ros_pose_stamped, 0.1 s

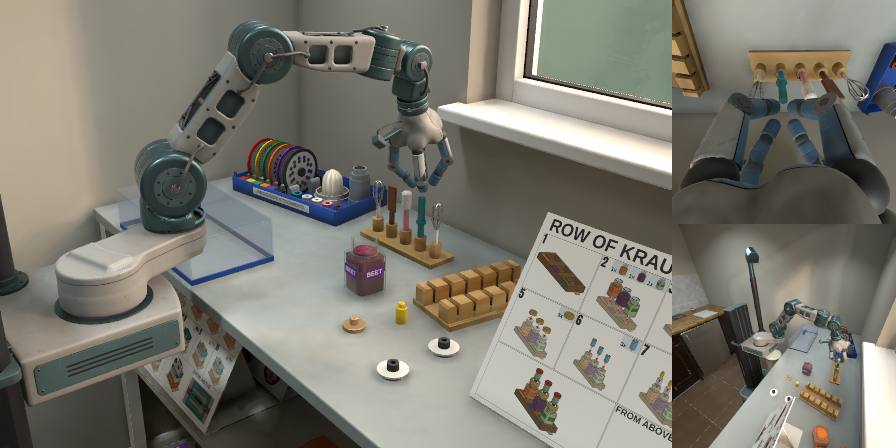R 722 -45 171, 25 7 -97, 66 72 22, 21, tips 0 -20 158, 20 0 157, 0 20 157, -20 0 158. Base. Camera -302 -1128 701, 55 74 -39, 80 -60 -1
pose: {position: {x: 0.7225, y: -0.0447, z: 0.1710}, orientation: {x: 0.366, y: 0.922, z: 0.079, w: 0.104}}
gripper: {position: 0.0214}
thumb: {thumb_x: 0.0000, thumb_y: -0.0202, thumb_z: 0.1578}
index: {index_x: 0.0195, index_y: 0.0000, index_z: 0.1570}
middle: {middle_x: 0.0000, middle_y: 0.0201, middle_z: 0.1573}
ring: {ring_x: -0.0202, ring_y: 0.0000, ring_z: 0.1576}
base: {forward: 0.0000, left: 0.0000, turn_left: 0.000}

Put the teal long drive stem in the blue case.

pose: {position: {x: 0.7226, y: -0.0446, z: 0.1669}, orientation: {x: 0.366, y: 0.921, z: 0.078, w: 0.105}}
gripper: {position: 0.0259}
thumb: {thumb_x: 0.0000, thumb_y: -0.0243, thumb_z: 0.1578}
index: {index_x: 0.0245, index_y: 0.0000, index_z: 0.1570}
middle: {middle_x: 0.0000, middle_y: 0.0241, middle_z: 0.1573}
ring: {ring_x: -0.0242, ring_y: 0.0000, ring_z: 0.1576}
